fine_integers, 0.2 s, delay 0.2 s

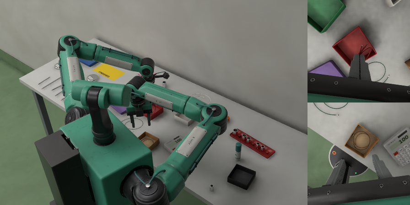R 331 226 145, 1 0 -100, 86 -50 1, 60. L 495 401 83, 0 0 -100, -58 -81 0, 1. Base. Camera -347 -1002 1366, 41 67 -62, 82 -57 -8
33077,22591,14547,27174,15646,69,6013,49486,40051,8255,-29868,9636,49,59,0,0,0

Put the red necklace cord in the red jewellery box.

33075,22561,14544,27176,15649,68,6013,51462,42896,5460,-29872,9636,40,34,-2,-2,-1
